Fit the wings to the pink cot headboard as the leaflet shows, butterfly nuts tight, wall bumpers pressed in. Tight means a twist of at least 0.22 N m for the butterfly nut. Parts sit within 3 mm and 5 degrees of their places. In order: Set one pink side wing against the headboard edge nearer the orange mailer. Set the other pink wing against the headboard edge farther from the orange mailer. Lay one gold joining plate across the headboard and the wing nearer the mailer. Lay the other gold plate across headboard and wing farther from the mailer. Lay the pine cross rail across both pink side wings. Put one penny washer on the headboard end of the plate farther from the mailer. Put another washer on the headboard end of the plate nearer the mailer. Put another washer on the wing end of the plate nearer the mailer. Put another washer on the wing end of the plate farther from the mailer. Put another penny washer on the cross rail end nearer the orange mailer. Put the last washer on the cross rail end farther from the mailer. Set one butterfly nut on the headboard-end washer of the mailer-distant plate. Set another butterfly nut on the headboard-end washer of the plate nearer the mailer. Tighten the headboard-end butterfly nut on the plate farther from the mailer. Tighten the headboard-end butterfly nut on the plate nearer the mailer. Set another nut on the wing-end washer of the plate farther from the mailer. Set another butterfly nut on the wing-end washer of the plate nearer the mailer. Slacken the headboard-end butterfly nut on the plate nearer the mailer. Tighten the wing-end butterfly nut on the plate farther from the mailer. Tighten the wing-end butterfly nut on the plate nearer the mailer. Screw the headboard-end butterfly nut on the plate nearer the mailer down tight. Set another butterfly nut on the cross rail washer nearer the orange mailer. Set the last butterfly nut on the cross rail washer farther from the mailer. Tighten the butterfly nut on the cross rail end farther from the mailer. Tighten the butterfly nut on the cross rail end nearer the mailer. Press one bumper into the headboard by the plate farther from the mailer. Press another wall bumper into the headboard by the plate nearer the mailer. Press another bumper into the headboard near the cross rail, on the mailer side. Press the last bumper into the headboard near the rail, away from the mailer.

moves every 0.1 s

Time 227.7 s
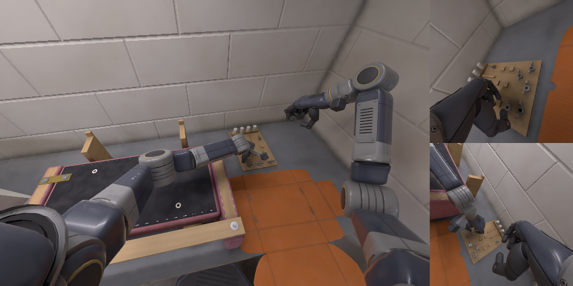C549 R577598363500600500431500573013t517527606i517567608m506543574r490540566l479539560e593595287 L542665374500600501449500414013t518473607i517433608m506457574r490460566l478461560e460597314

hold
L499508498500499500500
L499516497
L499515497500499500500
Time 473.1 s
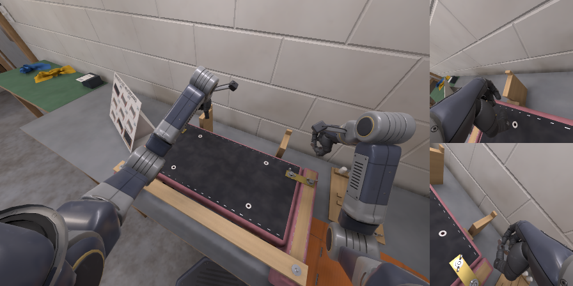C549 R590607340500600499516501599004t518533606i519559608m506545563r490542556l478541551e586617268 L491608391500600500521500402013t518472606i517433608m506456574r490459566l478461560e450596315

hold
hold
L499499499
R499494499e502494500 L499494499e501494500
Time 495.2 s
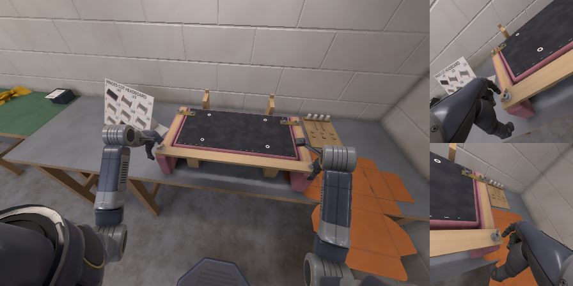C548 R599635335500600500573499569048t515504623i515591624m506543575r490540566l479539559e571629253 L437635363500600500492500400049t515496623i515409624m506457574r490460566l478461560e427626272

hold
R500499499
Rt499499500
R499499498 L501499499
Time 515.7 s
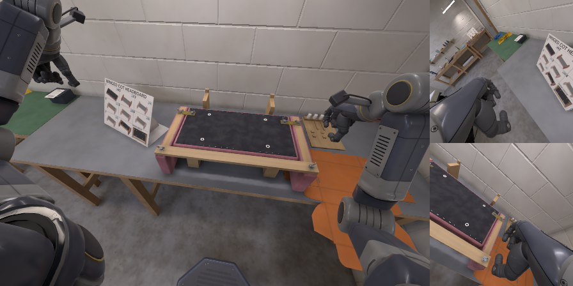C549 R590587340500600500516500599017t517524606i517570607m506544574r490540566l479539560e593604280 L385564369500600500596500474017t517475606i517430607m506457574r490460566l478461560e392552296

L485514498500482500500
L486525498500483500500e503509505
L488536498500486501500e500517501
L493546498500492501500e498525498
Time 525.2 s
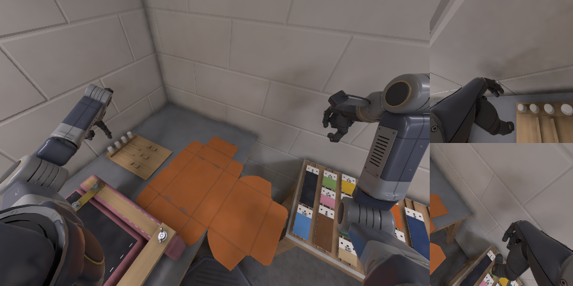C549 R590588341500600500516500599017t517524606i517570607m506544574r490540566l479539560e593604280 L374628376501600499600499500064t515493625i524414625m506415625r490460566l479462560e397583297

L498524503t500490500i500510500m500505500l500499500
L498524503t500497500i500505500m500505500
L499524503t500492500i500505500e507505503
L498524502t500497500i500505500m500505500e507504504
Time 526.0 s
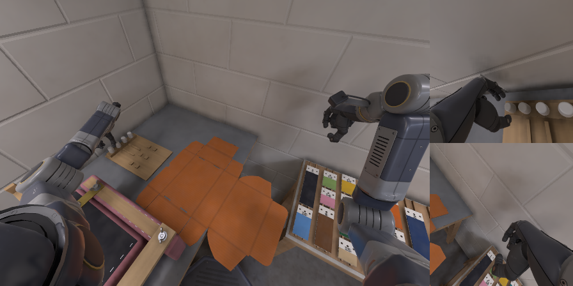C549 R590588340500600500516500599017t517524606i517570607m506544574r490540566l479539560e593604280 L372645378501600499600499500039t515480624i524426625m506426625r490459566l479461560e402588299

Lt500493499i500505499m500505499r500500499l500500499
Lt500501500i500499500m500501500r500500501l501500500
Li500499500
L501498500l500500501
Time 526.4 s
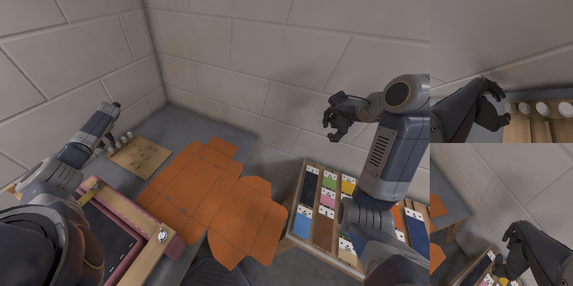C549 R590588341500600500516500599017t517524606i517570607m506544574r490540566l479539560e593604280 L372645378500600500600500500035t515478624i524428625m506428625r490460566l479461559e402588299

hold
L501499499
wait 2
L500507498
L499515498
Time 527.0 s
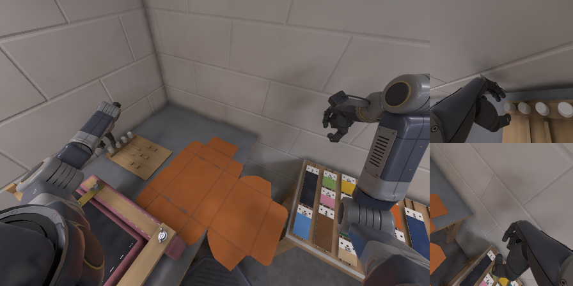C549 R590588341500600500516500599017t517524606i517570607m506544574r490540566l479539560e593604280 L372646378501600500600499500036t515478624i524428625m506428625r490460567l478461560e402588299

L500515498
L500510499
L500506498
L501503498
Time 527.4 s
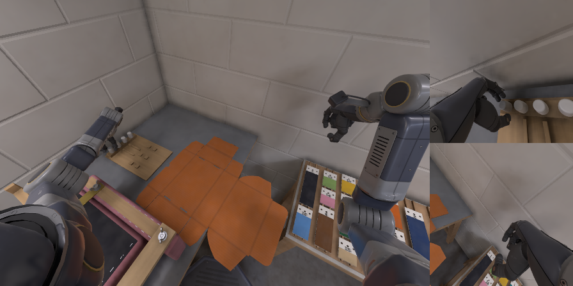C549 R590588341500600500516500599017t517524606i517570607m506544574r490540566l479539560e593604280 L372652378501600499600499500036t515478624i524428625m506428625r490460567l478461560e404590299

L500501499
L500500499
hold
Lt500496500i500504500m500503500
Lt500495500m500504500
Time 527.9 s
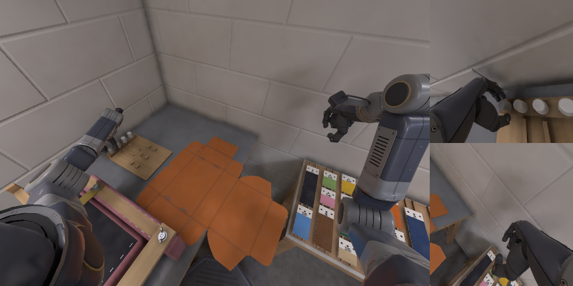C549 R590588341500600500516500599017t517524606i517570607m506544574r490540566l479539560e593604280 L372652378500600500600500500032t515477624i524429625m506430625r490460567l478461560e404590299

Li500504500m500504500
Lt500496500i500504500m500504500
Lt500497500i500504500m500504500
Lt500497500i500504500m500504500
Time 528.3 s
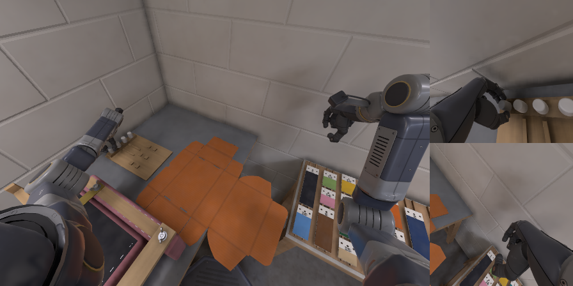C549 R590588341500600500516500599017t517524606i517570607m506544574r490540566l479539560e593604280 L372652378500600500600500500023t516472624i524434625m506435625r490460567l478461560e404590299

Lt499497500i500504500m500504500
Lt499496500i500504500m500504500
Li500505500m500504500
Lt500501500i500499500m500504500
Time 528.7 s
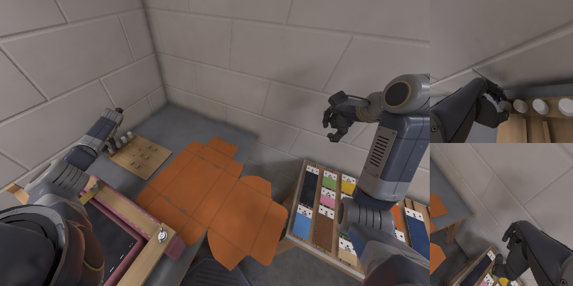C549 R590588341500600500516500599017t517524606i517570607m506544574r490540566l479539560e593604280 L372652378500600500600500500017t514470625i524437626m506439625r490460567l478461560e404590299

Li500499500m500504500
Lt501494499i499503499m500501500r500500499l501500499
Lt501487497i499507498m500503498r500500497l501500497
Lt501488497m500502498
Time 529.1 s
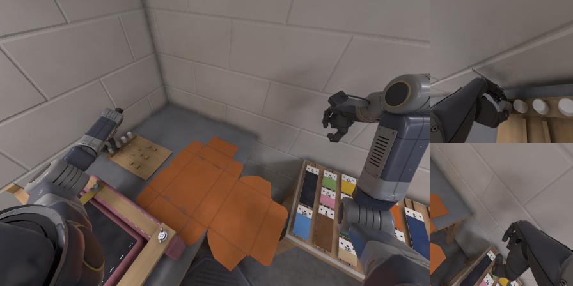C549 R590588341500600500516500599017t517524606i517570607m506544574r490540566l479539560e593604280 L372652378500600500600500500015t515469624i524437625m506440625r490460565l479461558e404590299

Lt501488497i499507498m500504498r500500497l501500497
Lr500500497l501500497
Lt502488497i499508498r500500497
Lr500500497l500500498
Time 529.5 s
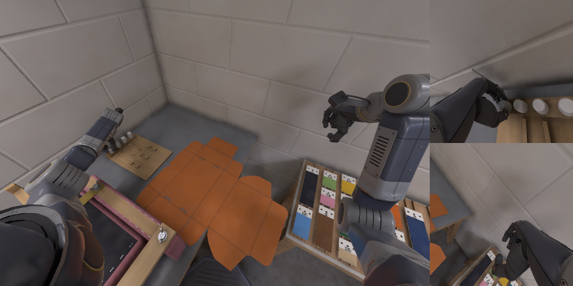C549 R590588341500600500516500599017t517524606i517570607m506544574r490540566l479539560e593604280 L372652378500600500600500500015t514468624i524438626m506440625r490460561l480461555e404590299

Lt502488496m500505498r500500497l500500498
R503500497500501500500 L501498499t502487496l500500498
R515499488500508500500e519497486 L501493499r500499497l500499498
R527499477500515500500e535494473 L502488499500501500500i498509497
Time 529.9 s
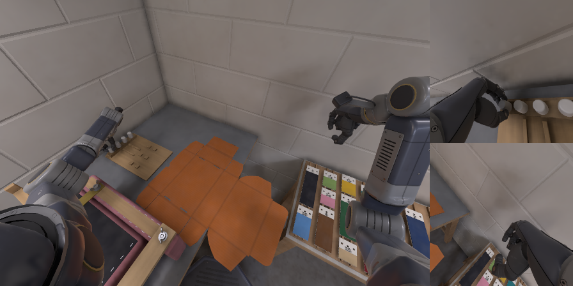C549 R594588337501600500525500597017t517524606i517570607m506544574r490540566l479539560e597604277 L372651378501600499600499500014t515468624i525438626m507440625r490460558l479460552e404590299

R534500472500519500500e536492468 L508482497500505500500t502487496l500499499
R534500472500519500500e531491468 L516479495501510500500
R533499473500518500500e528490468 L522478494501514500500r499499499l500499499
R533499474500518500500e524490469 L526479494500516500500t502486495m499506497
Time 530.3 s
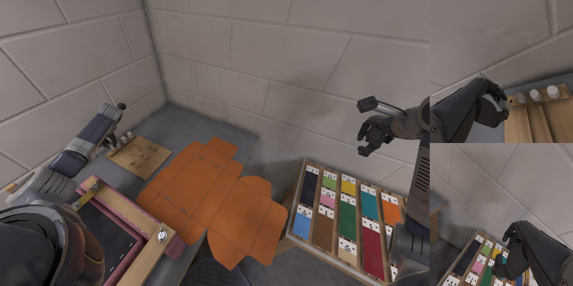C548 R607588327501600500548500588017t517524606i517570607m506544574r490540566l479539560e610600263 L378643377500600500599500486014t515468624i524438626m507440625r490459557l479459552e398590294

R533500474500519500500e520490470 L528479494499517500500t502484495i498510497l500499499
R533499474500519500500e518490470 L528479494499518500500r500498499
R533499474500519500500e515490471 L528478493500518500500e490496489
R533499473500518500500e512490472 L528478493500517500500e491495491
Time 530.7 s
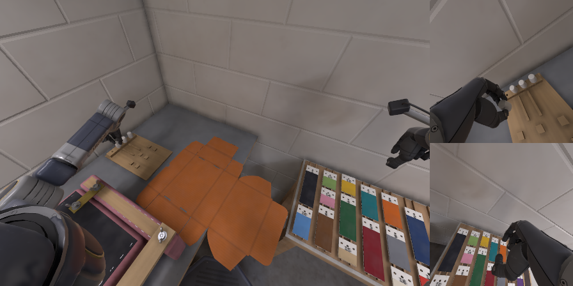C548 R624588314500600500574500567017t517524606i517570607m506544574r490540566l479539560e618595249 L392632374500600500590500457014t514468624i524438626m506441624r490457556l478458551e394590288

R532499473500518500500e510491473 L528478494500517499500e493495493
R532499474500519500500e508491476 L528478494500518499500
R533500474500519500500e506492477 L527478494500518500500
R533500474500518500500e505492478 L528479494500517500500
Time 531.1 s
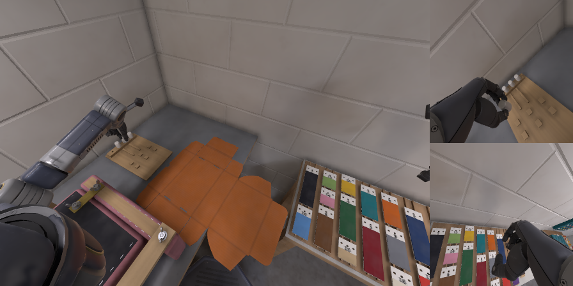C548 R638588303500600500590500543017t517524606i517570607m506544574r490540566l479539560e622592238 L405623372500600500575500434014t514468624i524438626m506441624r490457556l478458551e391588285

R532499473500518499500e504492481 L528479494500517499500
R532499473500519499500e503493483 L528478494500518499500
R532499474500519500500e503493486 L528478494500518500500
R530500476500517500500e502494489 L527478494500517500500
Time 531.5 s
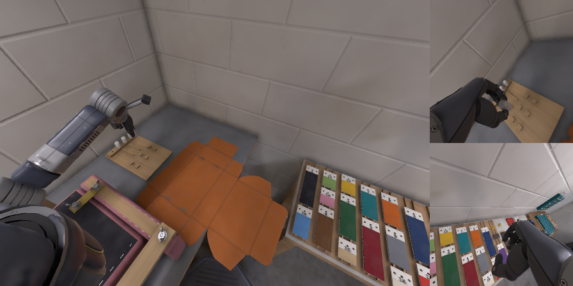C548 R651588293500600500598500519017t517524606i517570607m506544574r490540566l479539560e623589230 L416614370500600500557500418014t514468624i524438626m506441624r490457556l478458551e389585284

R518500485500510500500 L528479494500517499500
R505499494 L528478494500518499500
L527478494500518500500
L527479494500517500500
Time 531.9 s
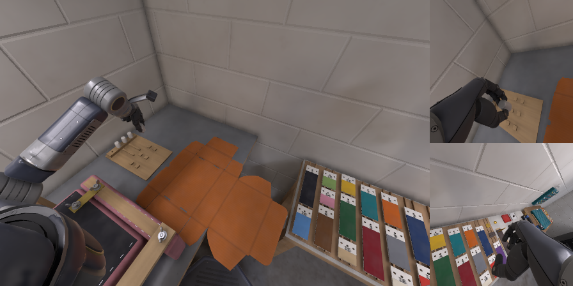C548 R656588289500600500599500510017t517524606i517570607m506544574r490540566l479539560e623588228 L430603367500600500530500405014t514468624i524438626m506441624r490457556l478458551e389581286

L527479494500517499500e500489507
L528478493500518499500
L528478493500518500500
L527478494500517500500t503485495i498511496
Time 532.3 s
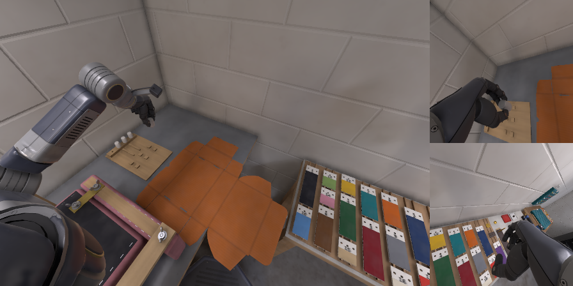C548 R656588289500600500599500510017t517524606i517570607m506544574r490540566l479539560e623588228 L443594365500600500503500400014t514468624i524438626m506441624r490457556l478458551e389576290

L527479494500517499500
L525480494500516499500
R500499499 L515488496500510500500e503492507
L504496498e500495502
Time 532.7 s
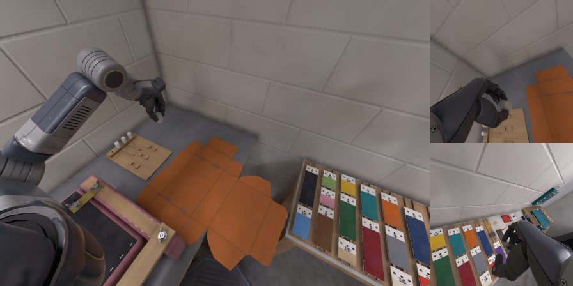C548 R656588289500600500599500510017t517524606i517570607m506544574r490540566l479539560e623588228 L451588363500600500484500401014t514468624i524438625m506441624r490457556l478458551e391573294

hold
hold
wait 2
L499500499
L498500499
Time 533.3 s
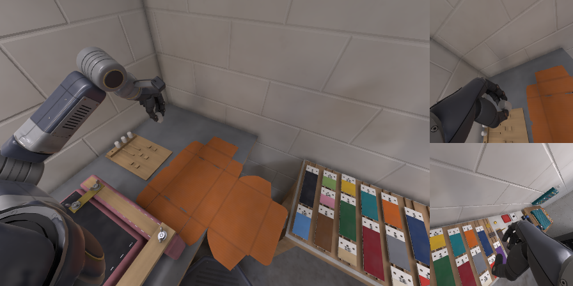C548 R656588289500600500599500510017t517524606i517570607m506544574r490540566l479539560e623588228 L451587363500600500484500401014t514468624i524438625m506441624r490457556l478458551e391572294

hold
L499500499
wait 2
B500500501
B500500506
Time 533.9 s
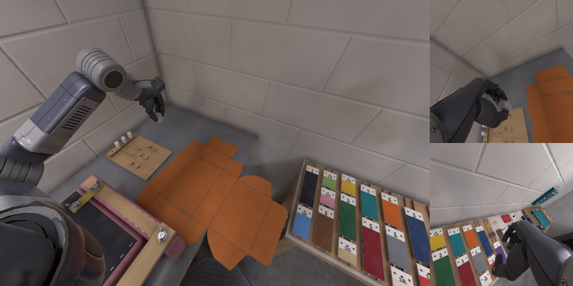C548 R656588289500600500599500510017t517524606i517570607m506544574r490540566l479539560e623588228 L451588363500600500484500401014t514468624i524438625m506441624r490457556l478458551e391572294

B500500512
B500500518
B500500524
B500500530
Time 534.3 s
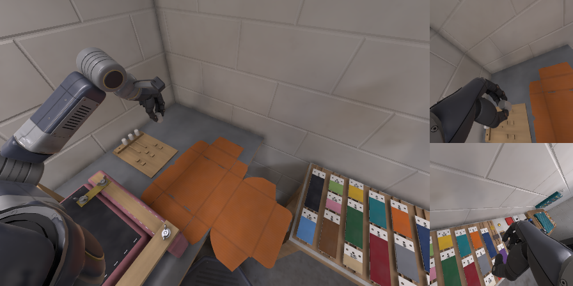C548 R656588289500600500599500510017t517524606i517570607m506544574r490540566l479539560e623588228 L451588363500600500484500401014t514468624i524438625m506441624r490457556l478458551e391572294

B499500536
B499500541
B500500546
B500500551
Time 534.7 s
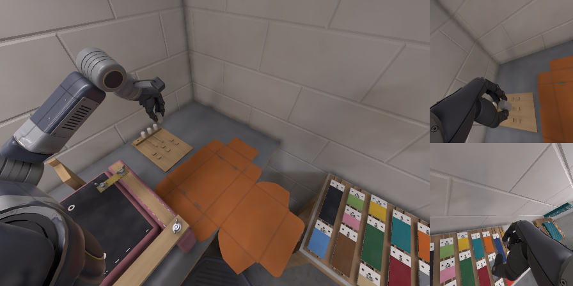C548 R656588289500600500599500510017t517524606i517570607m506544574r490540566l479539560e623588228 L451587363500600500484500401014t514468624i524438625m506441624r490457556l478458551e391572294

B499500556
B499500561
B500500565
Li497512496m500505498 B500500568
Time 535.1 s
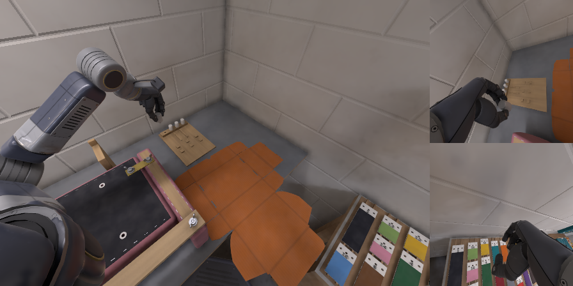C548 R656588289500600500599500510017t517524606i517570607m506544574r490540566l479539560e623588231 L451588363500600500484500401014t514468624i524438625m506441624r490457556l478458551e389572291

B499500571
B499500574
B499499577
B499499579
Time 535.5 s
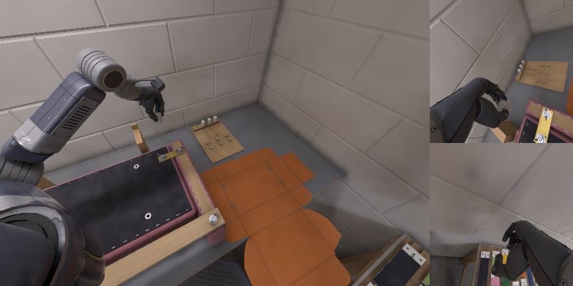C548 R656587289500600500599500510017t517524606i517570607m506544574r490540566l479539560e624588228 L451588363500600500484500401014t515468624i523438625m506441624r490457556l478458551e391572294

B500500581
B500500582
B499500582
B499500582
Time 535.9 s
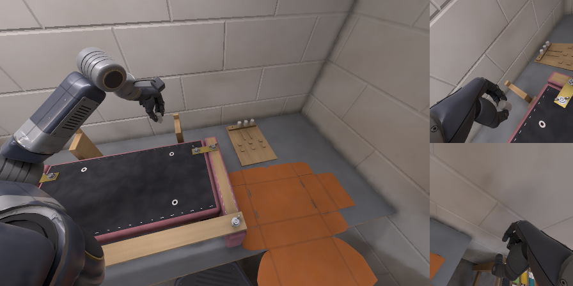C549 R656588289500600500599500510017t517524606i517570607m506544574r490540566l479539560e623588227 L451588363500600500484500401014t515468624i523438625m506441624r490457556l478458551e391572294

B499500582
B499500582
B500500581
B500500579
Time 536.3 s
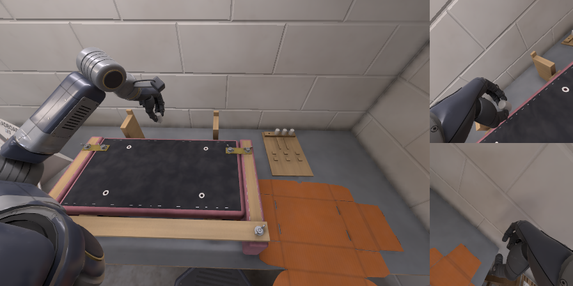C548 R656587289500600500599500510017t517524606i517570607m506544574r490540566l479539560e624588228 L451588363500600500484500401014t515468624i523438625m506441624r490457556l478458551e391572294

B499500576
B499500574
B499500571
B500500568
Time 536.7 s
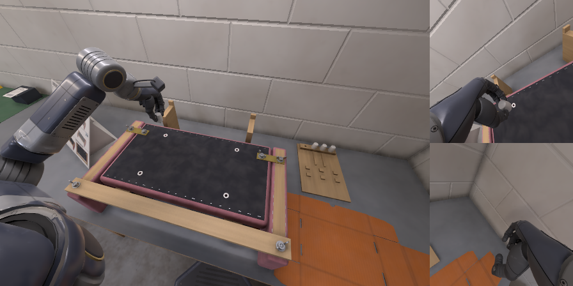C548 R656588289500600500599500510017t517524606i517570607m506544574r490540566l479539560e623588231 L451588363500600500484500401014t515468624i523438625m506441624r490457556l478458551e389572291

B500499564
B499499560
B499500556
Lt502484495m500504499 B500500551
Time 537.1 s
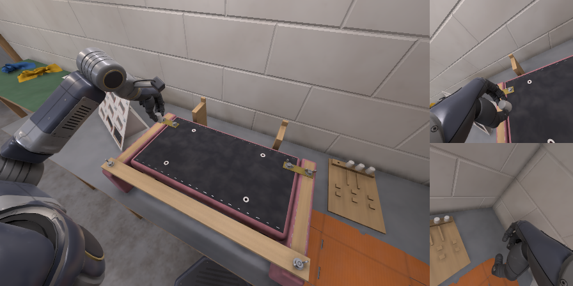C548 R656588289500600500599500510017t517524606i517570607m506544574r490540566l479539560e623588228 L451588363500600500484500401014t515468624i523438625m506441624r490457556l478458551e391572294

B500500546
B500500541
B500500536
B500500530
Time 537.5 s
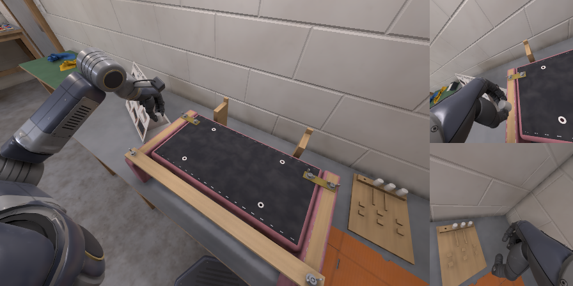C548 R656587289500600500599500510017t517524606i517570607m506544574r490540566l479539560e624588228 L451588363500600500484500401014t514468624i523438625m506441625r490457556l478458551e391572294

B499500523
B499500517
B500500511
B500500506
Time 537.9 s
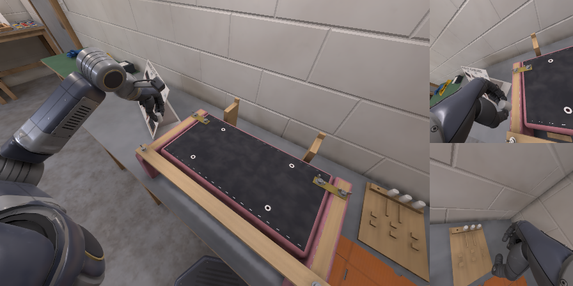C548 R656587289500600500599500510017t517524606i517570607m506544574r490540566l479539560e624588228 L451588363500600500484500401014t514468624i523438625m506441625r490457556l478458551e391572294

hold
hold
hold
hold
hold
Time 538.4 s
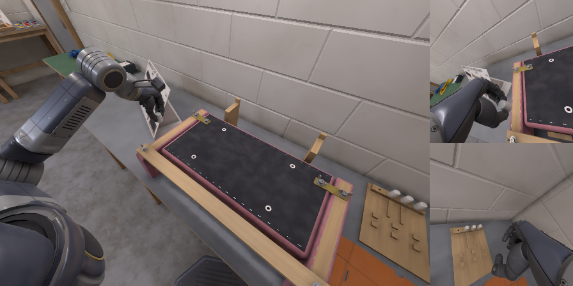C548 R656588289500600500599500510017t517524606i517570607m506544574r490540566l479539560e623588228 L451588363500600500484500401014t514468624i523438625m506441625r490457556l478458551e391572294

Rt500499502i500502504m500500502
Rt501493511i500511513m499502516
Rt501480517i503524517m498518538
Rt501469514i505530512m499549546
Rt500473506i505523504m501558533
